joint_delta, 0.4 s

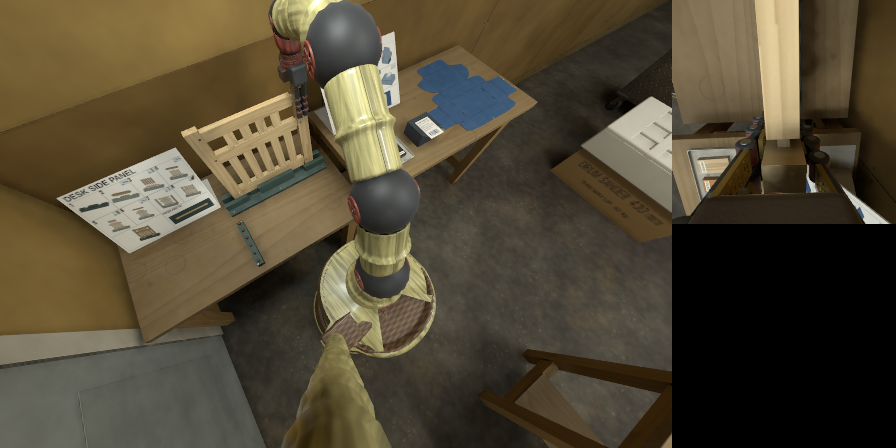R joints 18 22 25 67 0 66 -102, 675 -206 345, 1 0 -100, 99 -11 1, 24. Torso joints 188. Base. Camera 25 152 956, 30 -25 -92, -63 -77 0

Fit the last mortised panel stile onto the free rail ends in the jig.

R496496501503505498502490 B500500500
